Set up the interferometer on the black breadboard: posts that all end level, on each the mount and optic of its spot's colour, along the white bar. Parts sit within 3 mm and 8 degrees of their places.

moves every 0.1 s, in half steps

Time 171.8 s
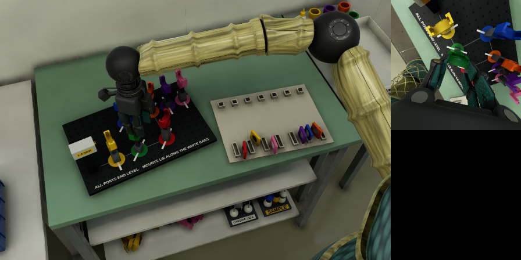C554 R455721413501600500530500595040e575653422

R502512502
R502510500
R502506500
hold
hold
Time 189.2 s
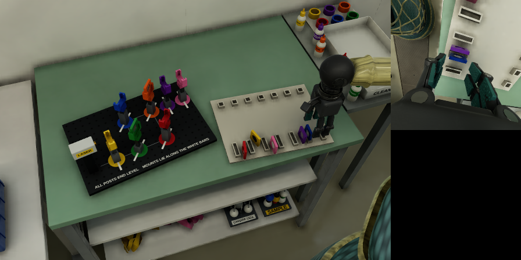C554 R589743429501600501480499598054e707685414

hold
hold
hold
R498510502500498500500
R500518502500496502500
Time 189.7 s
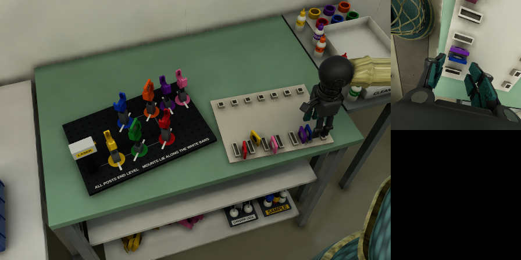C554 R588744429501600501479499598054e707685414

R500524502
R500522502
R498520502
R498518500
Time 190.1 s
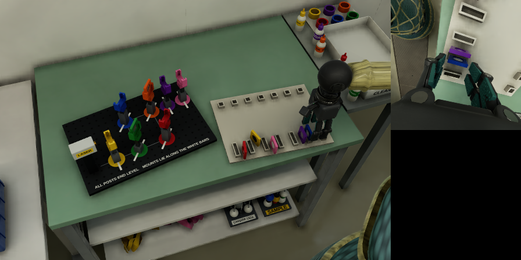C554 R588748429501600501478499598054e708687414

R500514500
R500510502
hold
hold
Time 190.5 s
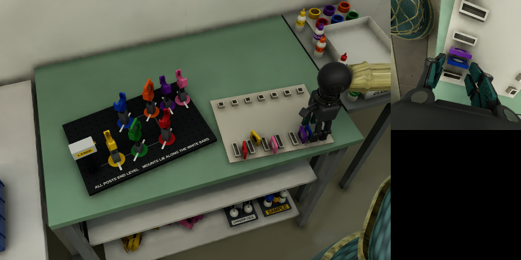C554 R588750429501600501478499598054e708687415

R498502500500500500483
hold
hold
R500504502
hold
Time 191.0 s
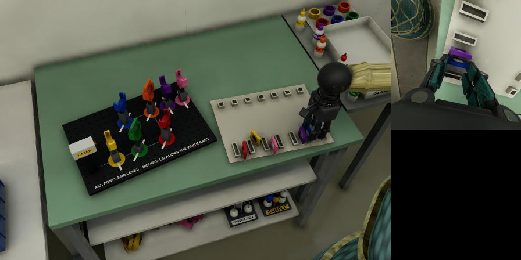C554 R588750429500600501478499598040e708687415

R500504502500500500496
hold
hold
R498494502
R498480502
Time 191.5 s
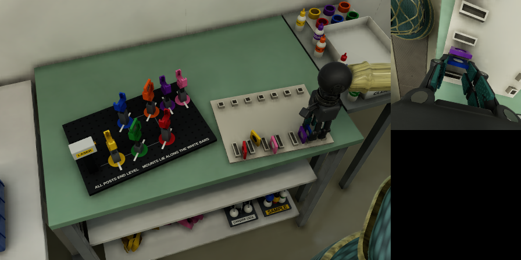C554 R588749429500600501478499598040e708687414

R498458502
R498442502
R486432503500502500500e487476505
R469430505e470468515
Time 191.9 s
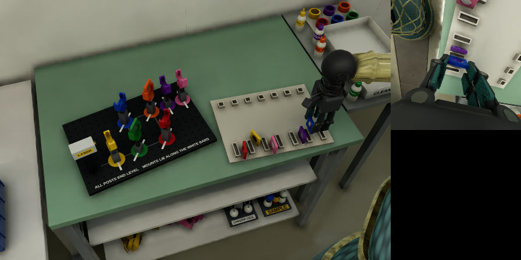C554 R587737429500600502479498598040e707683414

R445434508498506498500
R425436508500508498500
R411438509500510500500
R406444510500510500500
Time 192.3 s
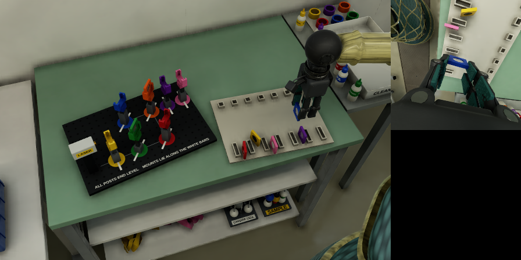C554 R572722430501600501484499599040e692671421

R402454512500510500500
R394464511500510502500e400452532
R390482511500512502500e398464532
R390498513500512502500
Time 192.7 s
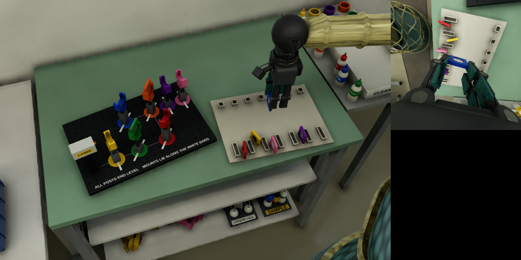C554 R550713431501600500492500600040e670660428

R388504514502512502500
R388504512502512502500
R386504512500512502500
R388504514500512500500
